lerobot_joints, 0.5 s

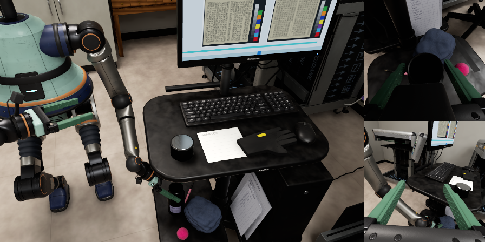R joints 99 12 -112 80 18 49 -106, 381 173 906, -41 90 -14, 91 41 0, 80. L joints 1 15 -8 68 -40 -59 97, 400 463 419, 31 70 -64, 92 -39 2, 80. Torso joints 151. Camera 1083 261 1409, -73 23 -65, 29 96 1
{"right_j1.pos": 99.5, "right_j2.pos": 11.5, "right_j3.pos": -111.6, "right_j4.pos": 80.2, "right_j5.pos": 17.6, "right_j6.pos": 48.8, "right_j7.pos": -105.8, "right_grip.pos": 100, "left_j1.pos": 0.9, "left_j2.pos": 14.8, "left_j3.pos": -8.0, "left_j4.pos": 67.7, "left_j5.pos": -39.9, "left_j6.pos": -59.1, "left_j7.pos": 96.7, "left_grip.pos": 100, "t1.pos": 151.1}

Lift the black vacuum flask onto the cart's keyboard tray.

{"right_j1.pos": 99.5, "right_j2.pos": 11.5, "right_j3.pos": -111.5, "right_j4.pos": 80.2, "right_j5.pos": 17.6, "right_j6.pos": 48.8, "right_j7.pos": -105.9, "right_grip.pos": 100, "left_j1.pos": 0.8, "left_j2.pos": 14.9, "left_j3.pos": -8.0, "left_j4.pos": 67.6, "left_j5.pos": -39.9, "left_j6.pos": -59.0, "left_j7.pos": 96.7, "left_grip.pos": 31, "t1.pos": 151.1}
